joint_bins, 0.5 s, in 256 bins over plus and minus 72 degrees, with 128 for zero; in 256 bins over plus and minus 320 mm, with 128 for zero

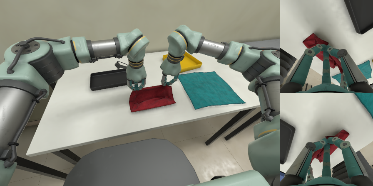R joints 92 46 -84 103 -130 112 14, 528 -238 101, 14 2 -99, -98 -11 -14, 0, tips 0 -4 148, 9 6 147, -5 4 149. L joints 99 1 -94 81 -120 103 45, 521 -79 101, 14 -1 -99, 99 -5 14, 0, tips 0 4 147, 7 -3 148, -6 -4 149. Torso joints 263. Base. Head -11 46. Camera 105 -17 499, 68 -13 -72, -19 -98 0

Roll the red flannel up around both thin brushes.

122 137 129 152 129 130 141 63 128 128 128 128 128 128 128 128 128 122 130 130 151 126 129 149 68 128 128 128 128 128 128 128 128 128 128 128 128 128 128 128
